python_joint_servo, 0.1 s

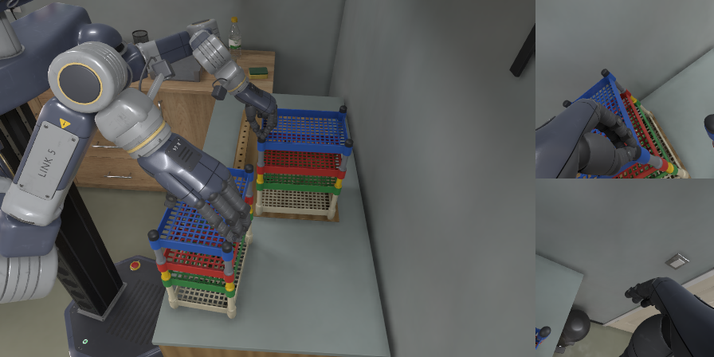R joints 29 101 -37 71 56 -113 27, 557 -211 525, 0 0 -100, 100 0 0, 96, tips 15 -12 123, 21 106 124, 4 106 125, -13 107 122, -28 104 102. L joints 51 95 -70 106 65 -92 65, 507 215 345, 3 0 -100, -97 -25 -2, 0, tips 15 -43 124, 23 -53 125, 6 -50 123, -10 -41 61, -21 -40 55. Torso joints 644. Base. Camera 733 -520 945, -19 68 -71, 95 30 4
right.servo_j([0.498, 1.771, -0.645, 1.237, 0.978, -1.972, 0.471])
right.gripper.move(0.096)
right.move_thumb(0.015, -0.012, 0.123)
right.move_index(0.021, 0.106, 0.124)
right.move_middle(0.004, 0.106, 0.125)
right.move_ring(-0.013, 0.107, 0.122)
right.move_little(-0.028, 0.104, 0.102)
left.servo_j([0.899, 1.651, -1.226, 1.855, 1.126, -1.613, 1.141])
left.gripper.move(0.000)
left.move_thumb(0.015, -0.043, 0.124)
left.move_index(0.023, -0.053, 0.125)
left.move_middle(0.006, -0.050, 0.123)
left.move_ring(-0.010, -0.041, 0.061)
left.move_little(-0.021, -0.040, 0.055)
torso.move(0.644)
base.move(0.000, 0.000, 0.000)

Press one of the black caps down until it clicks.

right.servo_j([0.488, 1.782, -0.649, 1.213, 0.976, -1.967, 0.464])
left.servo_j([0.905, 1.624, -1.271, 1.857, 1.112, -1.589, 1.144])
left.gripper.move(0.001)
left.move_thumb(0.016, -0.050, 0.121)
left.move_index(0.023, -0.050, 0.124)
left.move_middle(0.006, -0.047, 0.123)
left.move_ring(-0.010, -0.040, 0.061)
left.move_little(-0.021, -0.041, 0.055)
torso.move(0.641)
